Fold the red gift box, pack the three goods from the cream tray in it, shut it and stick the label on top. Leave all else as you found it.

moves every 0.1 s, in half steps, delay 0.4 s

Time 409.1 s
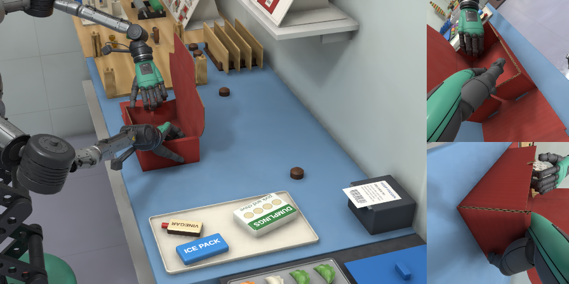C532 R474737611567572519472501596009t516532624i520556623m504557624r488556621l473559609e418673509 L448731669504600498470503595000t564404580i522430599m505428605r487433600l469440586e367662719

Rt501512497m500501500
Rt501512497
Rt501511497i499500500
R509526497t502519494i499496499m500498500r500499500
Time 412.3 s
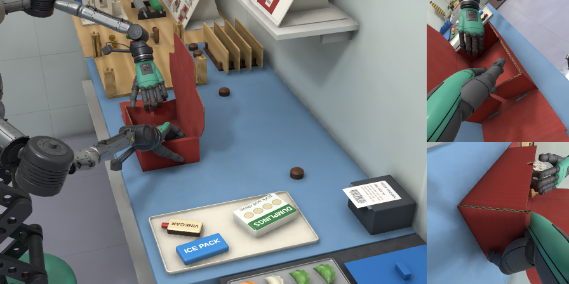C532 R474737611568571519472501596005t517534624i521553623m504555623r487554621l473557609e417673508 L448731669503600497470503595000t564404580i522429600m505428605r487432600l469440586e367662719

R506542500t500515495i500501500m500502501
Rt500514496r500501500
Rt501513496i500501500
R508540500t501513497i500501501m500501501
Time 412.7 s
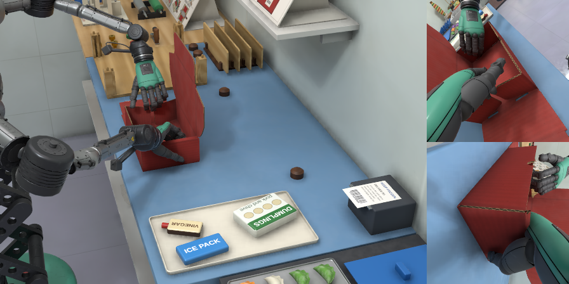C532 R474737611568571519472501596005t517534624i521553623m504555623r487554620l473557609e417673508 L448731669503600497470504595000t564404580i522430600m505428605r487432600l469440586e367662719

Rt501512497r500501501 L497538508r500499504
hold
Rm500501500
R508506503499500501500t501512497 Li501499503
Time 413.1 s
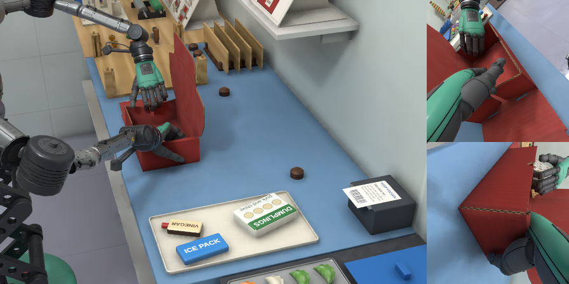C532 R474737611567571519472501596008t515532624i521554623m504556624r488555621l473557609e417673509 L448731669503600497470503595000t564404580i522430599m505428605r487433600l469440586e367662719

Rr500499500
hold
Rt501509497
Rr500498499 Li500498504r499497505
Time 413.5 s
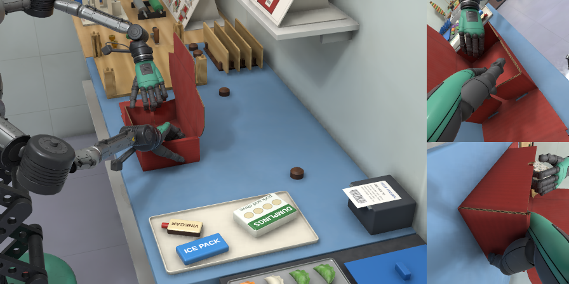C532 R474737612567572520472500596009t515532624i521555624m504557625r488556621l473557609e418673509 L448731669504600498470503595000t564404580i523431599m505428605r488433600l469440586e367662719

Rt500509497
R500524503503500497500t499509497
R500546503503500494500r500499500
R500552500501498496500t501510497
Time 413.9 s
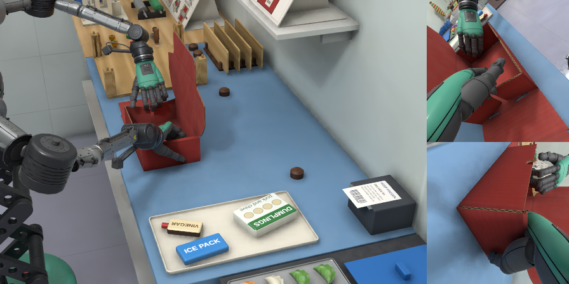C532 R474737611566573518472501596008t515534624i521556624m504558624r488556622l473557609e418672509 L448731669504600498470503595000t564404580i523431599m505428605r488434599l469440586e367662719

Lr499498504
Ri500501500 Li501498504
Rt503512497 L498540507
hold
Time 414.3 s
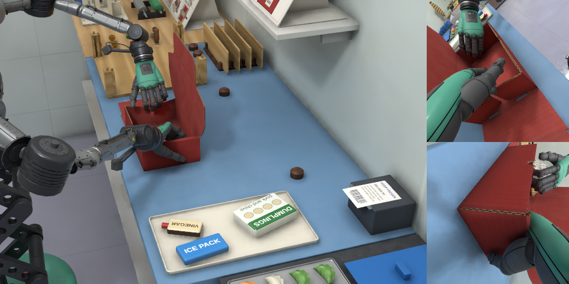C532 R474737612568571519473500596010t514532624i521556624m504558624r488555621l473557609e417674509 L448731669504600498470503595000t564404580i523431599m505428605r487433600l469440586e367662719

R506546497504498490500
Li500497503
Rt504510498i500501500m500501500r500502500l500501500
Rt504503499i500505501m500504500r499506500l500506500
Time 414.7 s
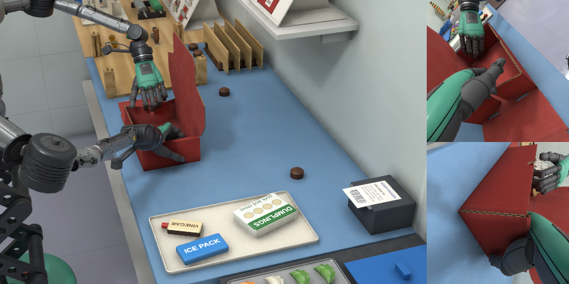C532 R474738612566573518473501596010t512532624i521556624m504558624r488555622l473557609e418673510 L448731669504600497470504595000t564404580i523431600m505428605r487432600l469440586e367662719

R507544496t503498500i500508501m500507501r500510500l499509500 L498540510r500499503
Rt503497500i500508501m500507501l500509500
Rt504498500r500506500l500506500
Li500499504
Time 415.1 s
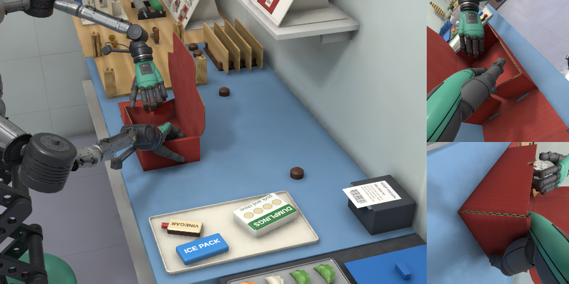C532 R473738612565573518473500596012t512531624i521557624m504558624r488556621l473558609e418673510 L448731669504600497470504595000t564404580i523430600m505428605r487432600l469440586e367662719

Lr500499504
Rt502501500
Rt501502500
hold
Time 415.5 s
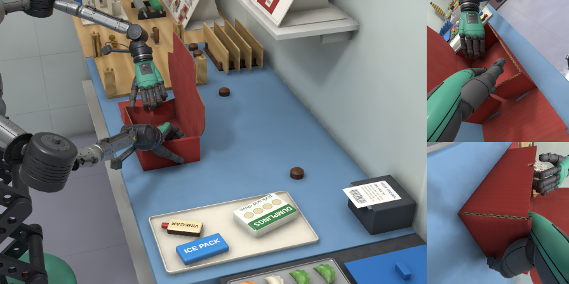C532 R473738613565574519472500596024t514526624i521566625m504566625r488565621l473568609e419673510 L448731669504600497470504595000t564404580i523429599m505428605r487433600l469440586e367662719

Li501498504
hold
Rt500503499 Lr499497504
hold
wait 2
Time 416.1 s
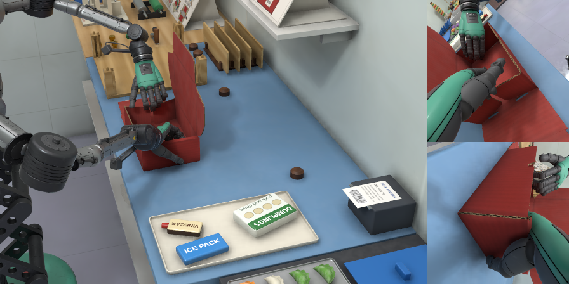C532 R473738613565574519472500596024t516527625i521566625m504566625r487566621l473568609e419673510 L448731669504600497470504595000t564404580i523430599m505428605r488434600l469440586e367662719

hold
hold
Rt499503500
R511544492
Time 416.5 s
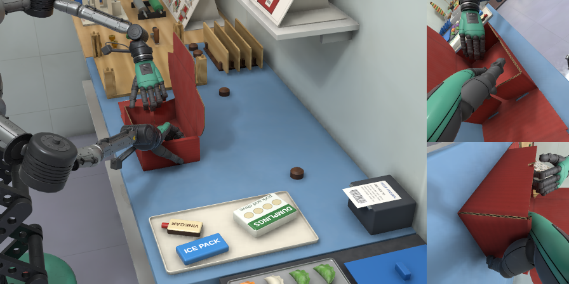C532 R473738613565574519472500596024t516527624i521566625m504566625r487566621l473568609e419673510 L448731669504600497470504595000t564404580i523430599m505428605r487432600l469440586e367662719

R511546492t499504500
Lr500499504
hold
Rt500504499 Li500498505
hold
Lr499498505
hold
Li501497504
Rt500504499
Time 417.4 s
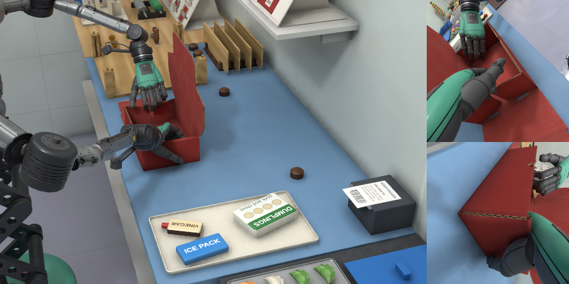C532 R473738613565574519472500596024t515527625i521566625m504566625r487566621l473568609e419673510 L448731669504600497470504595000t564404580i523430599m505428605r488433600l469440586e367662719

R511536489506498486500t500502499i500497500m500496500r500496500l500496500
R514510483510492479500t500501500i500496500m500495500r500495500l500495500
R512488483516486476500i500496500m500495500r500495500l500495500 Lr499498504
R507488487517484483500i500495500m500494500r500495500l500495500
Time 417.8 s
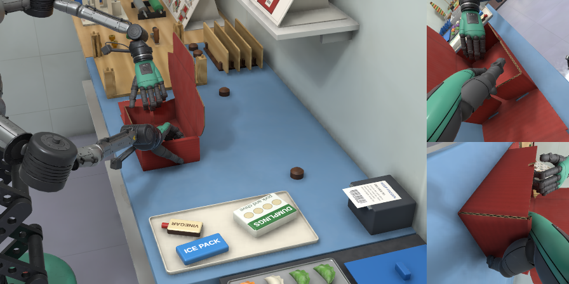C532 R473738613565574519472500596024t515527625i521566625m504566625r487566621l473568609e419673510 L448730669504600497470504595000t564404580i522431600m505428605r487433600l469440586e367662719

R513494485514488492500i500499500m500494500r500495500l500495500 L497538508r499499503
R516500485509496494500m500494500r500495500l500495500 Li500498503
R514506489t500506499i500497499m500498499l500496500
Rt501516496i499492498m500496497
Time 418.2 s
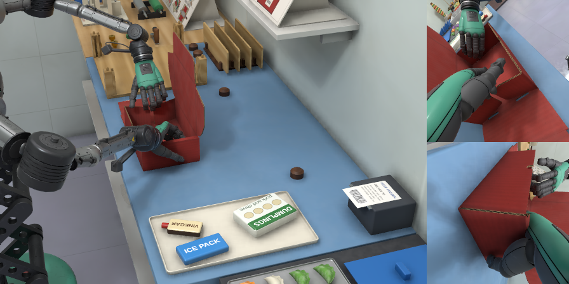C532 R473736612568569524467499595020t515528624i521563625m504562626r487562622l472564609e418670508 L448731669504600497470504595000t564404580i523430600m505428605r487433600l469440586e366662719

Rt502525491i499487495m500493495r501495498 L498536507r500499503
Rt503525489i499486494m500492495r501494498l501498499 L498538507i500499503
Rt503521491i499486495m501491496l501497499
hold
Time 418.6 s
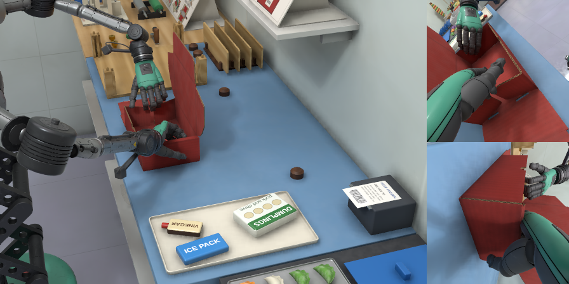C532 R474733610570564532463494593016t515529624i521562625m504559627r487559622l472559610e420661508 L448731669503600497471504595000t564404580i523429600m505428605r487433600l469440586e366662719

Li500499503
Rt502522490i500485494m500490496
Lr499499504
R509518494
